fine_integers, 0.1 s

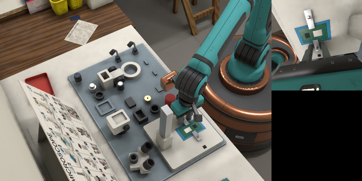R 655 226 42, 0 0 -100, 100 -1 0, 29. Camera 1164 743 1183, -30 -51 -80, -85 53 -2
65511,22557,4234,-22331,-22089,-17,2871

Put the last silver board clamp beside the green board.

65502,22565,4244,-22340,-22080,9,2586
